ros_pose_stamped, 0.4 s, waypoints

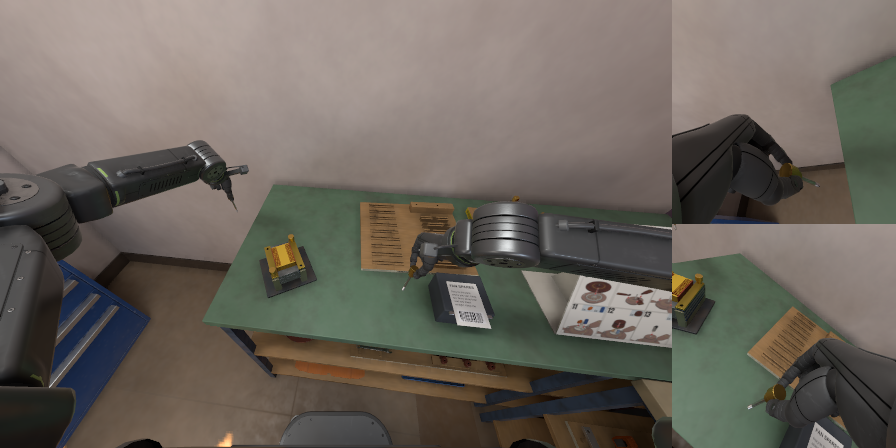R 389 -159 1069, -15 18 -97, 99 1 -16, 6, tips 13 27 105, 13 53 105, 6 38 55, -8 36 48, -18 34 44. L 690 337 1018, 0 1 -100, -91 -41 -1, 6, tips 14 -26 104, 13 -50 105, 6 -38 53, -8 -36 47, -19 -35 42. Base. Head 0 46. Camera 136 7 1464, 69 0 -72, 0 -100 0
right_pose: {position: {x: 0.3892, y: -0.1590, z: 1.0687}, orientation: {x: -0.705, y: -0.700, z: -0.008, w: 0.119}}
right_gripper: {position: 0.0060}
right_thumb: {thumb_x: 0.0132, thumb_y: 0.0268, thumb_z: 0.1046}
right_index: {index_x: 0.0131, index_y: 0.0530, index_z: 0.1050}
right_middle: {middle_x: 0.0058, middle_y: 0.0378, middle_z: 0.0546}
right_ring: {ring_x: -0.0081, ring_y: 0.0359, ring_z: 0.0484}
right_little: {little_x: -0.0185, little_y: 0.0344, little_z: 0.0440}
left_pose: {position: {x: 0.6897, y: 0.3368, z: 1.0176}, orientation: {x: -0.838, y: 0.545, z: 0.003, w: 0.005}}
left_gripper: {position: 0.0055}
left_thumb: {thumb_x: 0.0140, thumb_y: -0.0259, thumb_z: 0.1044}
left_index: {index_x: 0.0130, index_y: -0.0503, index_z: 0.1052}
left_middle: {middle_x: 0.0056, middle_y: -0.0378, middle_z: 0.0529}
left_ring: {ring_x: -0.0083, ring_y: -0.0358, ring_z: 0.0467}
left_little: {little_x: -0.0185, little_y: -0.0352, little_z: 0.0422}
base: {forward: 0.0000, left: 0.0000, turn_left: 0.000}
head: {pan: 0.000, tilt: 0.800}

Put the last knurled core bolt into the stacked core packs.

right_pose: {position: {x: 0.3891, y: -0.1629, z: 1.0682}, orientation: {x: -0.705, y: -0.699, z: -0.010, w: 0.120}}
right_gripper: {position: 0.0000}
right_thumb: {thumb_x: 0.0139, thumb_y: 0.0329, thumb_z: 0.1032}
right_index: {index_x: 0.0138, index_y: 0.0468, index_z: 0.1039}
right_middle: {middle_x: 0.0058, middle_y: 0.0378, middle_z: 0.0547}
right_ring: {ring_x: -0.0082, ring_y: 0.0353, ring_z: 0.0477}
right_little: {little_x: -0.0180, little_y: 0.0351, little_z: 0.0434}
left_pose: {position: {x: 0.6896, y: 0.3328, z: 1.0189}, orientation: {x: -0.841, y: 0.542, z: 0.003, w: 0.007}}
left_gripper: {position: 0.0000}
left_thumb: {thumb_x: 0.0157, thumb_y: -0.0416, thumb_z: 0.0993}
left_index: {index_x: 0.0152, index_y: -0.0368, index_z: 0.1001}
left_middle: {middle_x: 0.0056, middle_y: -0.0378, middle_z: 0.0528}
left_ring: {ring_x: -0.0084, ring_y: -0.0351, ring_z: 0.0472}
left_little: {little_x: -0.0182, little_y: -0.0353, little_z: 0.0422}
base: {forward: -0.0118, left: 0.0616, turn_left: 0.135}
head: {pan: 0.002, tilt: 0.799}
